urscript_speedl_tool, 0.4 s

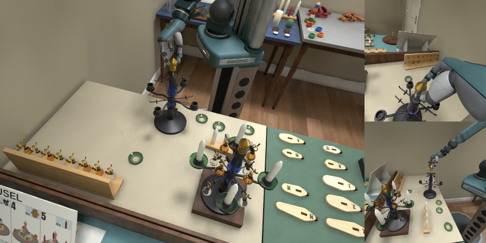R 1 460 718, 20 90 -38, -88 -1 -47, 13, tips 16 27 125, 16 65 126, 7 45 62. Base. Camera 785, 6 73 68, 100 -8 0

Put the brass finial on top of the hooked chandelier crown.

speedl(in_tool([-0.011, -0.001, 0.024, 0.02, -0.03, 0.01]), a=5)
rq_move(255)
set_thumb([0.000, 0.000, 0.000])
set_index([0.000, 0.000, 0.000])
set_middle([0.000, 0.000, 0.000])
set_base([0.000, 0.000, 0.000])
